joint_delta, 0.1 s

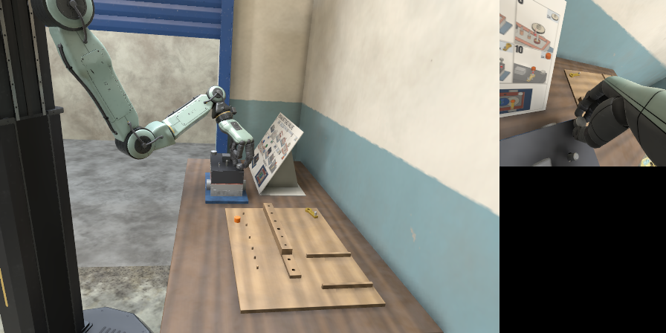R joints -59 20 98 -39 -108 68, 457 387 942, 1 0 -100, 91 -42 0, 19, tips 18 36 149, 31 73 150, 7 74 150, -13 52 67. Torso joints 703. Base. Camera 748 -782 1343, -20 92 -32, 97 23 7

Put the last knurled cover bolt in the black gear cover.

R524450574568594321503t500498500i500502500m500502500r500500500 B500500500
